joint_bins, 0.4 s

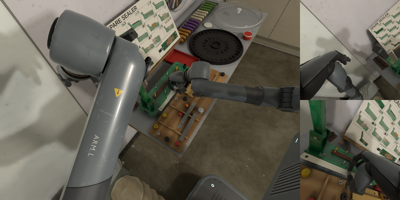R joints 11 27 -28 105 7 -72 44, 573 -191 935, -1 3 -100, 99 -11 -2, 2, tips 17 31 108, 25 56 109, 6 44 67, -13 41 59. L joints 66 64 -36 117 65 -96 59, 583 166 1312, 0 0 -100, -100 0 0, 96, tips 17 13 122, 29 -106 123, 6 -107 125, -18 -107 121. Torso joints 782. Base. Camera 268 261 1660, 41 -37 -83, -74 -67 -7

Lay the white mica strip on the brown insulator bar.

159 133 146 89 161 138 107 0 128 128 128 128 128 128 128 129 128 128 128 128 128 128 128 128 128 128 128 255 128 128 128 128 128 128 128 128 128 128 128 128 128 128 128 128
